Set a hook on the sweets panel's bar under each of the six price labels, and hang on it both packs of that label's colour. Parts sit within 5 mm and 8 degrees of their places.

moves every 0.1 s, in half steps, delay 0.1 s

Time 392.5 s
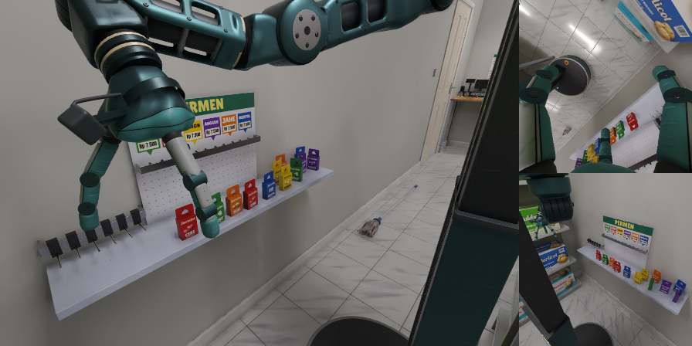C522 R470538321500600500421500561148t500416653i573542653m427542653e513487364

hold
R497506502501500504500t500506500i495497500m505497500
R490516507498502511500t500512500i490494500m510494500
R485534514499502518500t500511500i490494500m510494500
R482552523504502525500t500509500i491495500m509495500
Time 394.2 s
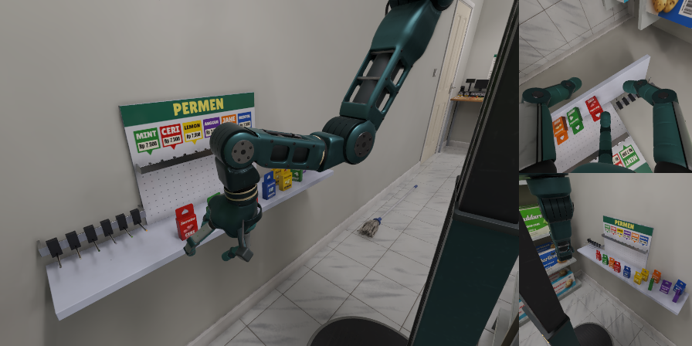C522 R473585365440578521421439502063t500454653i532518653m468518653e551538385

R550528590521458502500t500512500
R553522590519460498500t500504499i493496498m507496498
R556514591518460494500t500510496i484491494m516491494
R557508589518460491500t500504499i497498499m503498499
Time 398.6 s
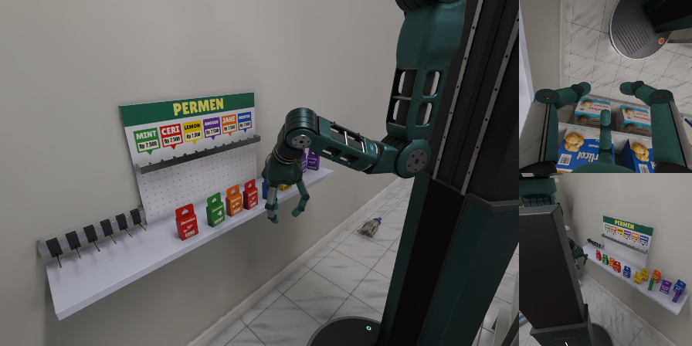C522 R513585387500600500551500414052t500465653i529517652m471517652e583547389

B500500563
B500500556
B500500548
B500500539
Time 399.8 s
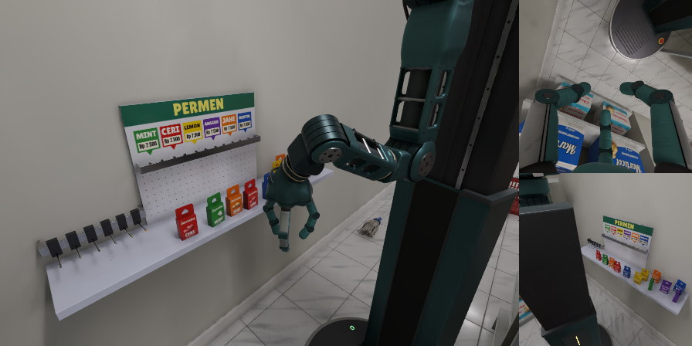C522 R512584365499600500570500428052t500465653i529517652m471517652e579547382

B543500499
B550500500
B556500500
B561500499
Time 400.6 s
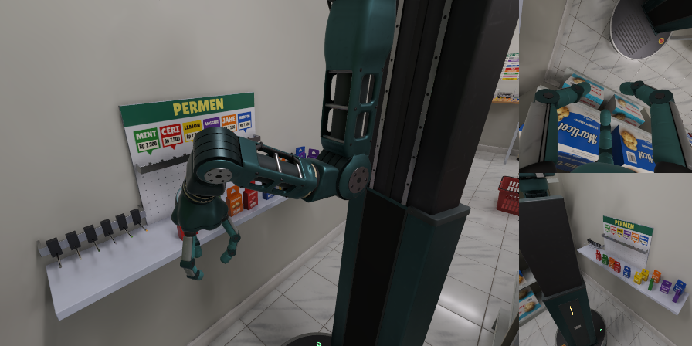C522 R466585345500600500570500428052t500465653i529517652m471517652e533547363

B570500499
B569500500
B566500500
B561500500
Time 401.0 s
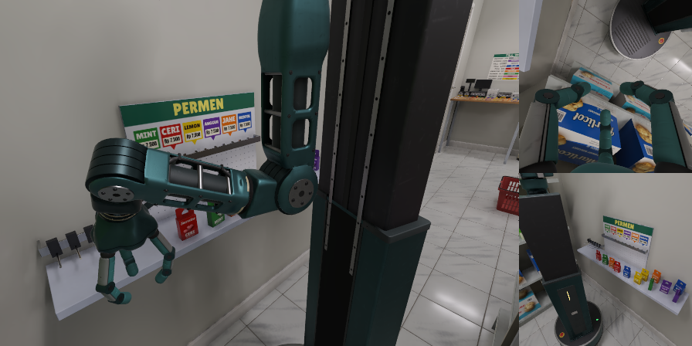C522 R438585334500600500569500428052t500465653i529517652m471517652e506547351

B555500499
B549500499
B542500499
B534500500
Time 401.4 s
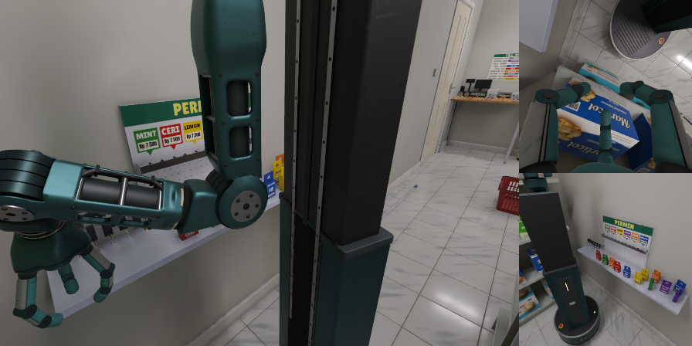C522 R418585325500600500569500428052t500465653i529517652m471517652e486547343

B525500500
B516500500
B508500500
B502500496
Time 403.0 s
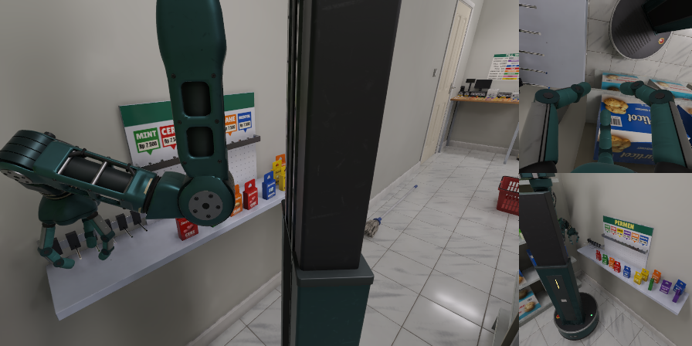C522 R409585361500600500532500405052t500465653i529517652m471517652e478547348

B500500416
B500500416
B500500418
B500500419
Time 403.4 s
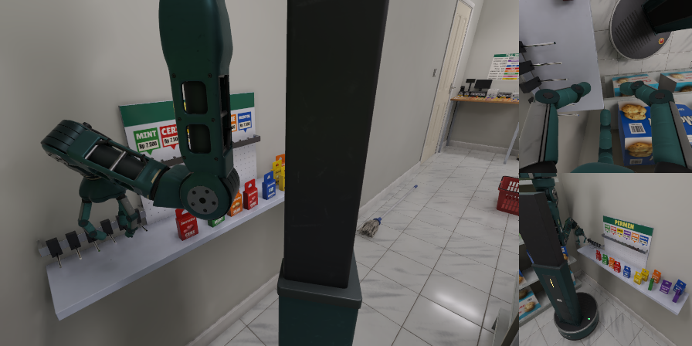C522 R416585382500600500508500400052t500465653i529517652m471517652e479547352

B500500423
B500500426
B500500431
B500500437
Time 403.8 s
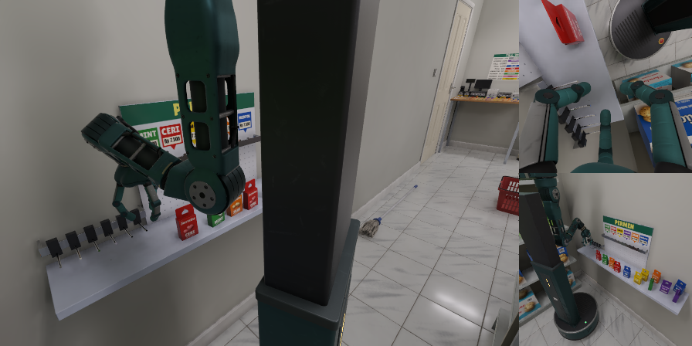C522 R425585399500600500486500401052t500465653i529517652m471517652e480547356

B500500443
B500500451
R499500498 B500500459
B500500468
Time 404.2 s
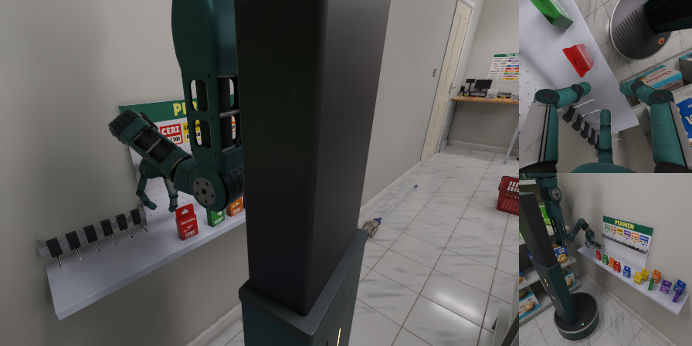C522 R434585409500600500471500404052t500465653i529517652m471517652e482547358

B500500476
B500500486
R499500498
hold
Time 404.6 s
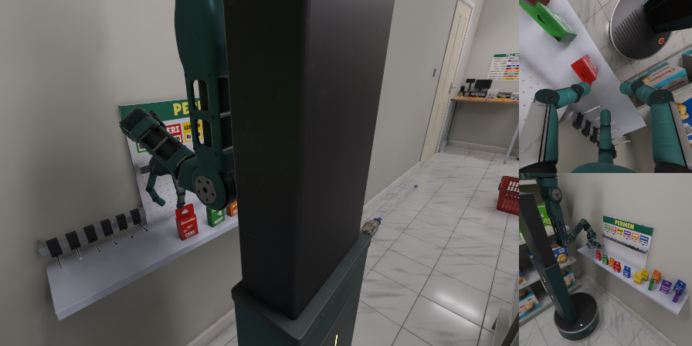C522 R437585411500600500467500406052t500465653i529517652m471517652e482547359

hold
hold
hold
R487490497503500500500
R472482495504500502500
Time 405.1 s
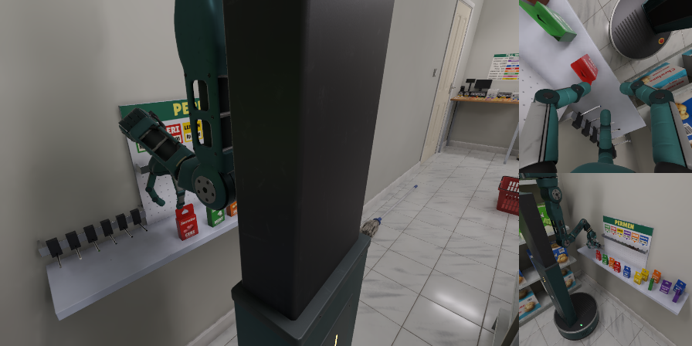C522 R436585411500600500467500406052t500465653i529517652m471517652e482547359

R451488492508498504500
R434502493513498503500
R416518503515496503500
R405528517518496506500
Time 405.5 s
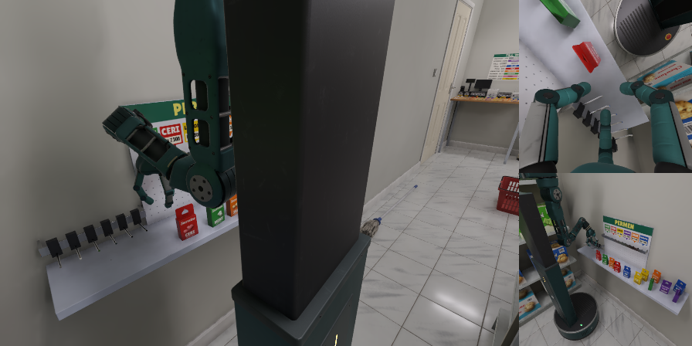C522 R425584410498600508468507406052t500465653i529517652m471517652e475547362

R402532533522498508500
R408532543522498508500
R424526546519498507500
R441522545515498506500
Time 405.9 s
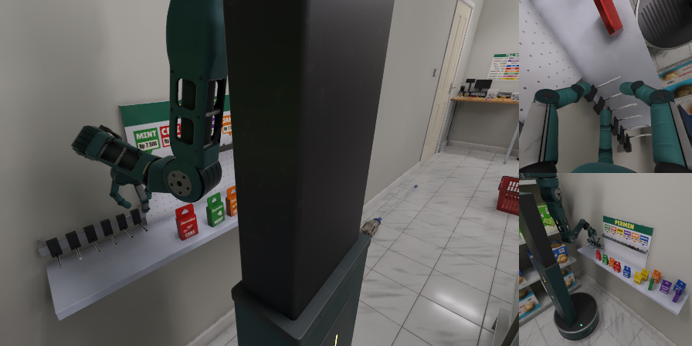C522 R405590418494597523469520407052t500465653i529517652m471517652e463545366

R458516538509498505500
R476510528507500505500
R490504516
hold
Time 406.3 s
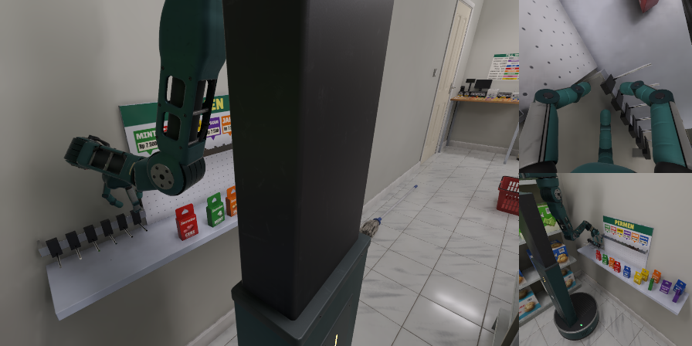C522 R397593425491595529469525408052t500465653i529517652m471517652e458544368

hold
hold
hold
R495524504t500503500i498499500m502499500
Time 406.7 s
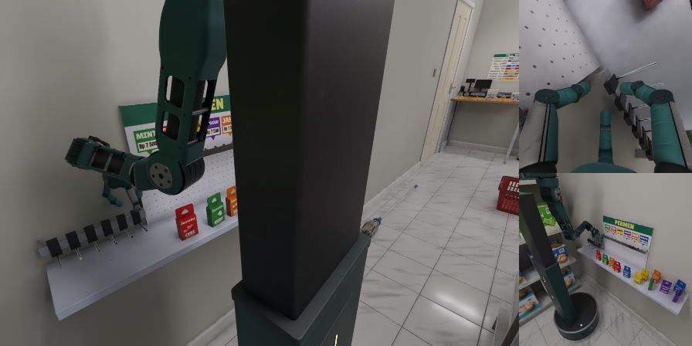C522 R397593425491595529469525408052t500465653i529517652m471517652e458544368

R492544509t500506500i496497500m504497500
R489542509
R488530505502500499500t500506500i496497500m504497500
R491516502t500506500i496497500m504497500
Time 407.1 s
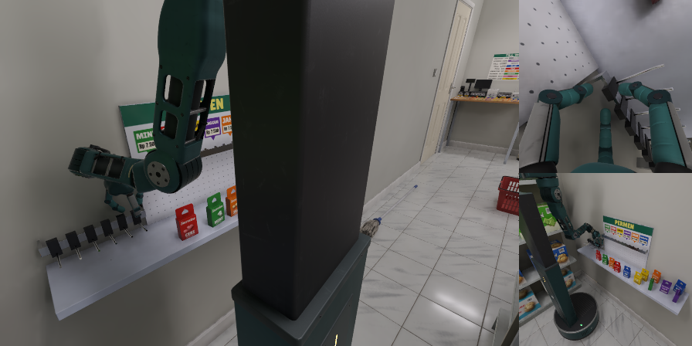C522 R395601427491595529469525408043t500471653i526515652m474515652e455543370

R497506503t500506500i496497500m504497500
Rt500506500i496497500m504497500
R500500500t500506500i496497500m504497500
R500502500t500505500i496497500m504497500
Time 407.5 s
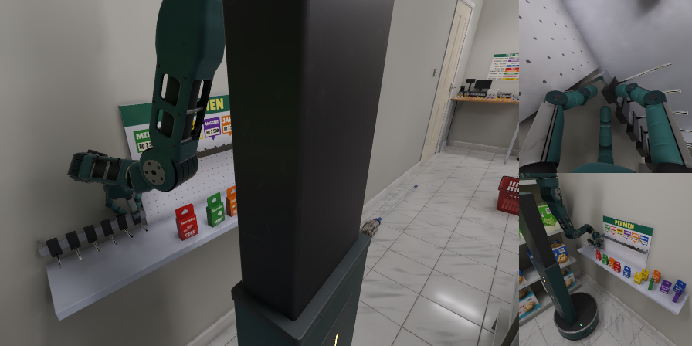C522 R394602427492595530469526409031t500478653i521512653m479512653e454543370

R500504500t500506500i499500500m504497500
R500504500t500505500m505497500
R498506501t500505500m505497500
Rt500506500m505497500
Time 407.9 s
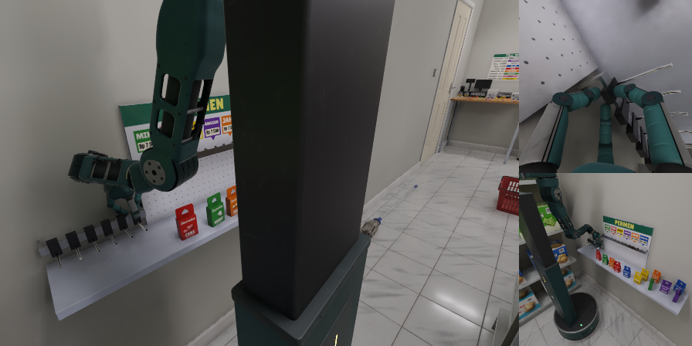C522 R394603427492595530469526409022t500485653i520512653m484509653e454543370

R501504502t500506500m505497500
R503506503t500506500m505497500
R503506503t500506500m505497500
R501504502m505497500
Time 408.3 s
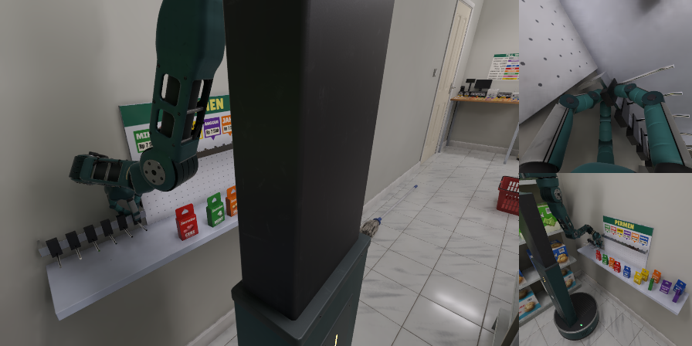C522 R394604427492595530469526408012t500492653i521512653m490506653e454543370

R501502502m505497499
Rt500503499i497499499m502499499
Rt500507496i492495497m507496495
Rt500512493i486492493m513493491
Rt500514492i483490492m516491490
Ri484491492
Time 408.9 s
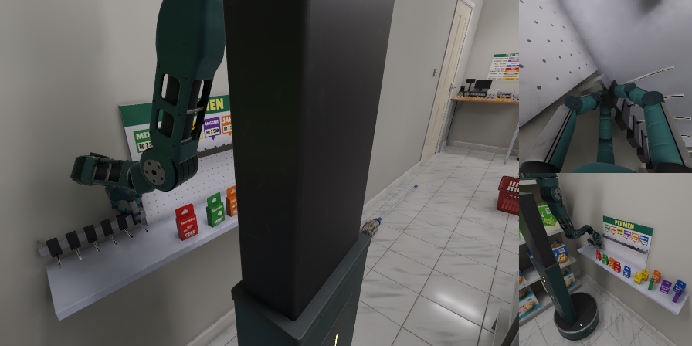C522 R395605427492595530469526408007t500495653i519511652m493504652e454543370

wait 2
R500478500
R500458500
R500446500
R502446499
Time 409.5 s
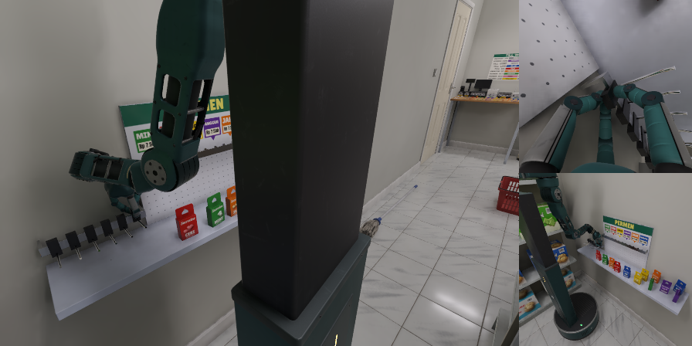C522 R395599427492595529469526408007t500495653i519511652m493504652e455543370

R509456492
R523470484503502500500
R549478474503504500500
R577478467506506500500
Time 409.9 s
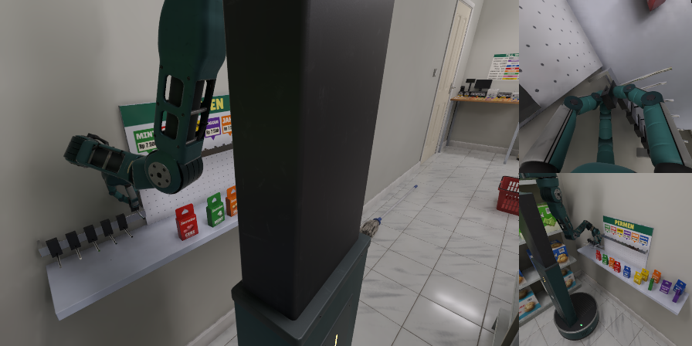C522 R398590425492595531468527409007t500495653i519511652m493504652e461545367

R603474473506508500500
R620472488504508499500
R626472509503506497500
R621472529503504497500
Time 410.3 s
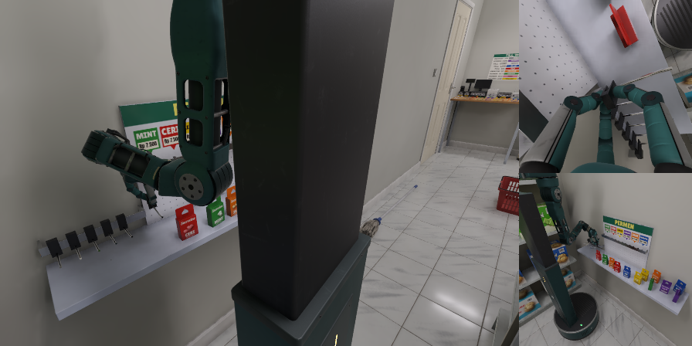C522 R421585421493594534464530412007t500495653i519511652m493504652e480547360

R618472547
R610472559502502499500
R603470570
R597468581
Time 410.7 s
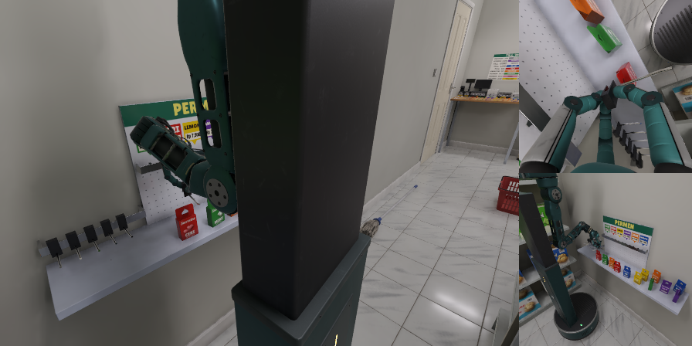C522 R445579432494593535462530412007t500495653i519511652m493504652e488547352

R590468589502500499500
R584468597500498500500
R579468603
R574468607500498500500
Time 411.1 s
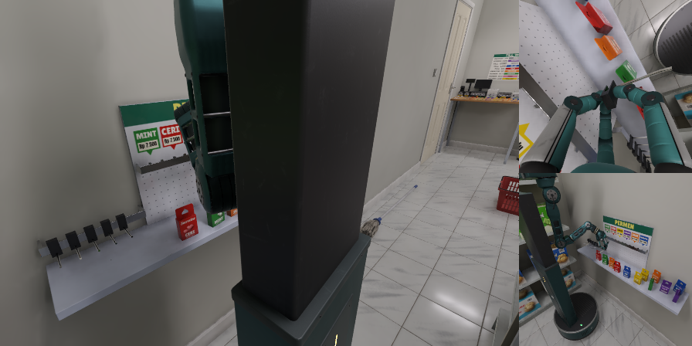C522 R464572450493594534463530412007t500495653i519511652m493504652e481547359

R567470611499496498500
R562468615
R558468616500498500500
R553470620498496501500
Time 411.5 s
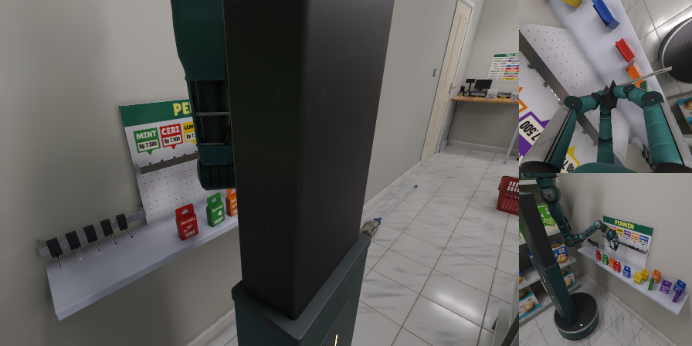C522 R479565474493594533465529411007t500495653i519511652m493504652e480544383

R548472622
R542474621500496500500
R533478611500496500500
R523482598500496500500
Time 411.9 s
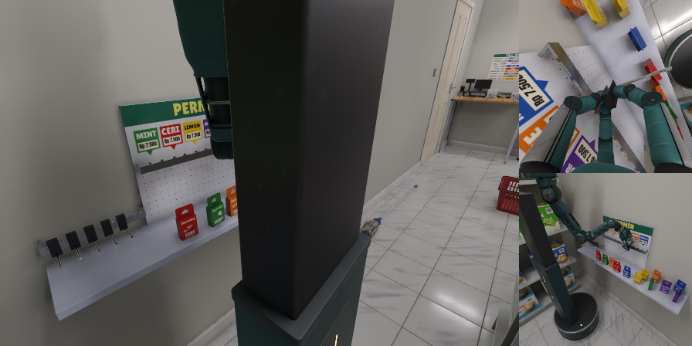C522 R490560502491595531468527409007t500495653i519511652m493504652e484534406

R513488575500498500500
R507494552
R501498526500500500500
hold
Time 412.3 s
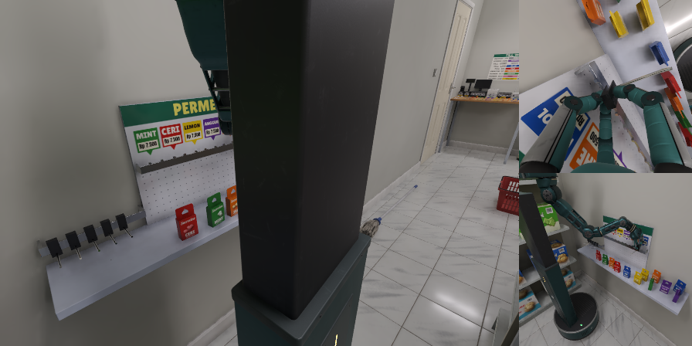C522 R492558513490595530469526409007t500495653i519511652m493504652e486526416

hold
hold
R491502511
R481504518
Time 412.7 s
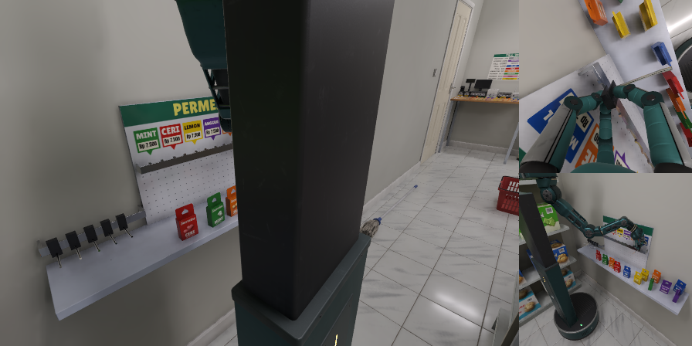C522 R492558513490595531469526409007t500495653i519511652m493504652e486525417

R480510520
R484516516
R492522506
R496524501
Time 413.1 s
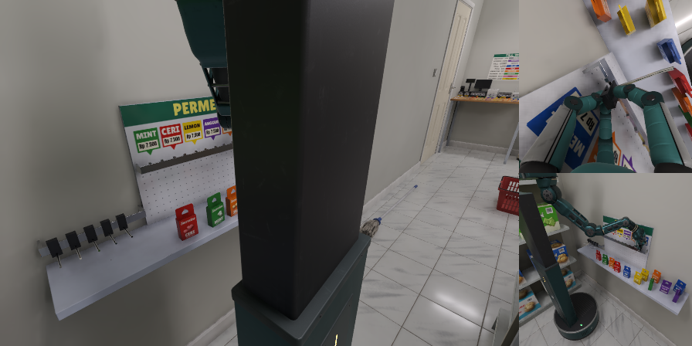C522 R489561517491595530469526409007t500495653i519511652m494504652e484524419

R497530500
R497532503501500502500
R498526501
R498514501
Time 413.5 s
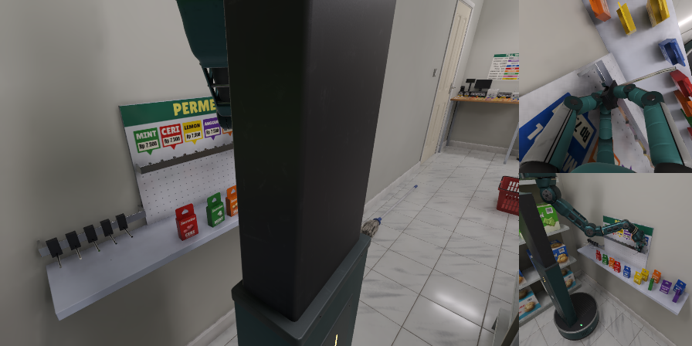C522 R488566517491595531469527409007t500495653i519511652m494504652e484524418

hold
hold
Rt500512493m514492491
Rt500504496i490494496m506496495
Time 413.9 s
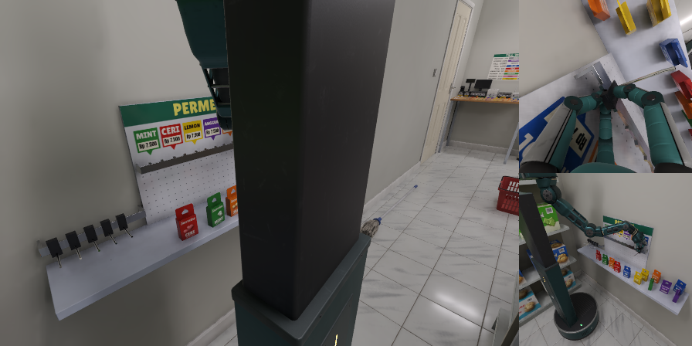C522 R489567517490595531469526409007t500495653i519511652m494504652e484525418

Rt500488499i499499499m492505499
Rt500482500i505503501m482510501
Rt500483500i506504501m482510502
Rt500484500i506504500m486508501
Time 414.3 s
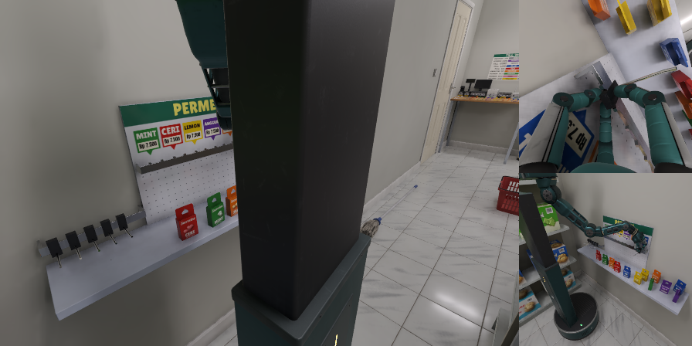C522 R488567517490595531469527409030t500479652i523513652m481511652e484525418

Rt500491500i504502500
Rt500495501i501501500
R502496499
R502484499m498501501
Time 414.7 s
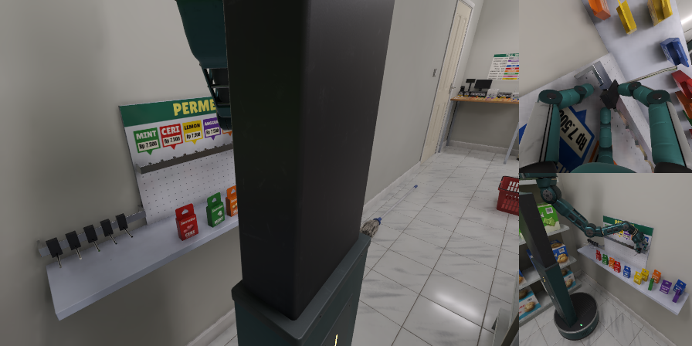C522 R488566517490595531469527409043t500470653i526515652m475514652e484525418

R503472497t500501500
R503466497
R503472497m501500500
R502482499
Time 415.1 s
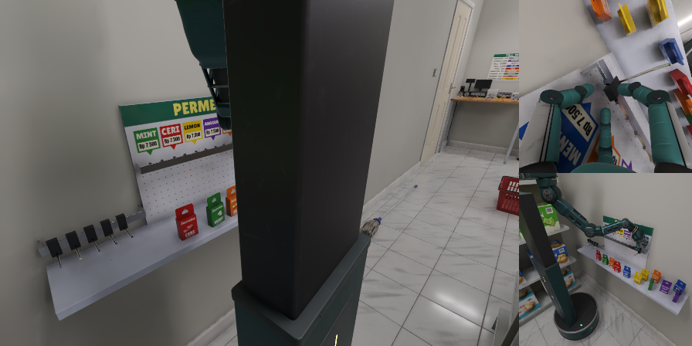C522 R489561517490595531469527409043t500471653i526515652m474515653e485524418

hold
hold
hold
R504492483t500495500i504502500m496502500
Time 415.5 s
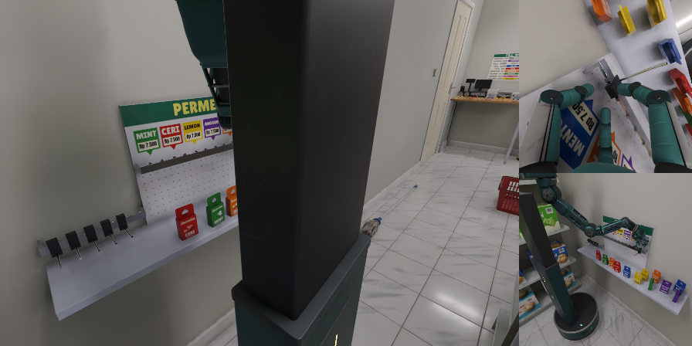C522 R489560516490595531469527409043t500471653i526515652m474515653e485524418

R510484463500500503500
R508486435
R499492412500500506500
R485506395498500507500
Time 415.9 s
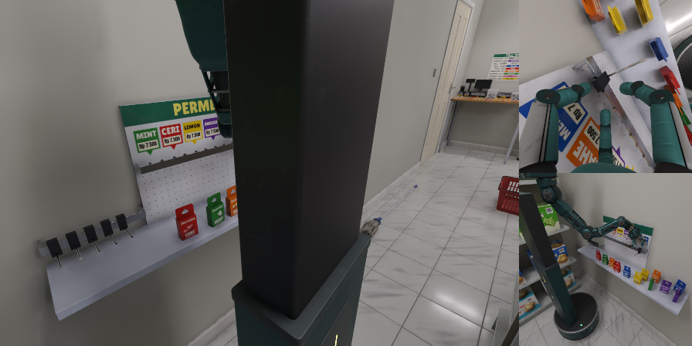C522 R490557504488594531468526409051t500466653i530517652m471517653e485532409

R470518387498500507500
R457528387498498507500
R451532389497498505500
R444536393497500505500
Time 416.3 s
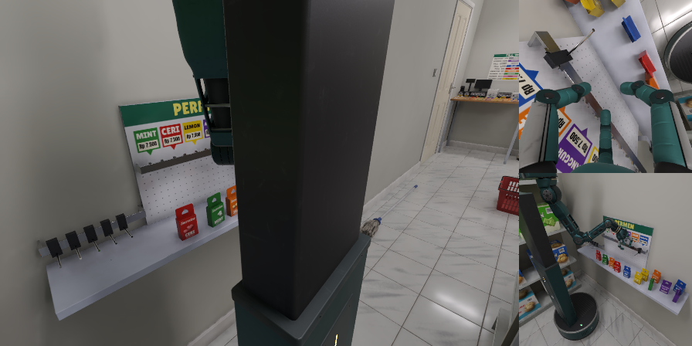C522 R482562480484594531467524409052t500466653i530517652m471517653e482542388

R438538398495500507500
R432542403495498507500
R427542407497498505500
R423542411497500505500
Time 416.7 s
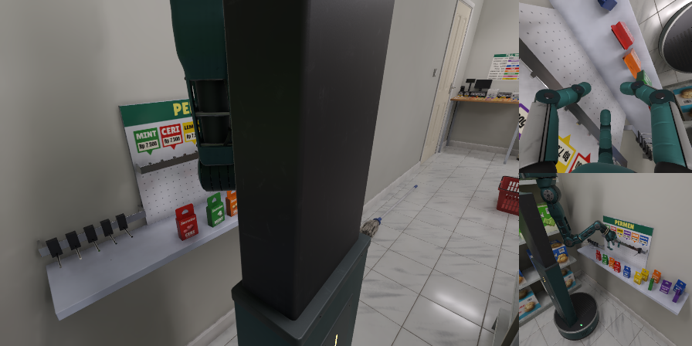C522 R466571457480594529466521408052t500466653i530517652m471517653e480547367

R419540416497500505500
R416540422495498504500
R411540426
R407538429496498501500
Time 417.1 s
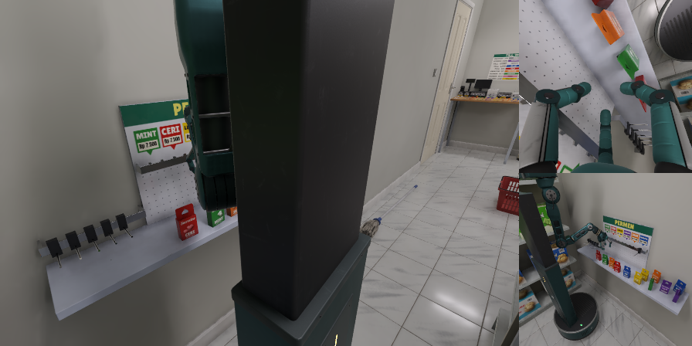C522 R448580440478594527467519408052t500466653i530517652m471517653e484547353

R402536433494498502500
R397534440
R393534444494498500500
R388532448493498498500
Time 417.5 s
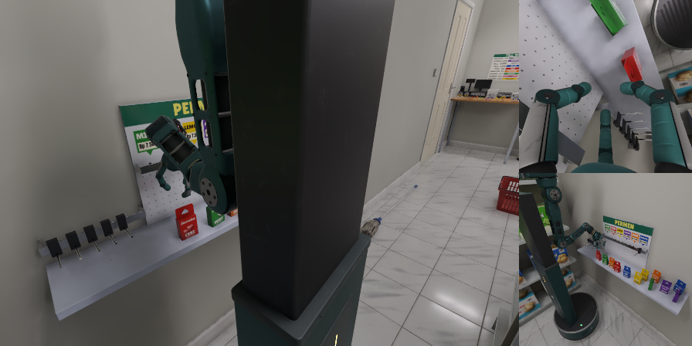C522 R429586429478595524467516407052t500466653i530517652m471517653e485547356

R388526453493500498500
R384522462493498495500
R383520470492496494500
R394518482492496494500
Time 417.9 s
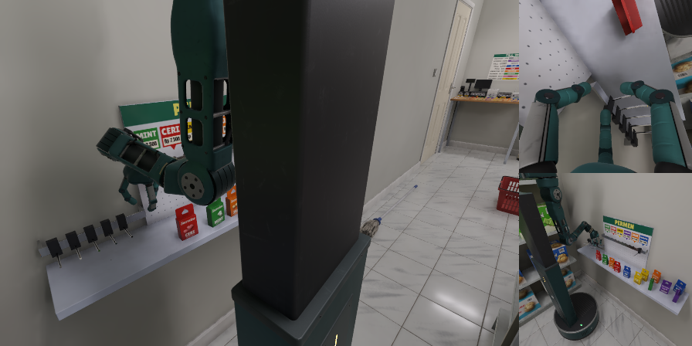C522 R401592419482596519469513406052t500466653i530517652m471517653e469546365

R409514491492498494500
R434512496495498494500
R457512499496498495500
R482508500
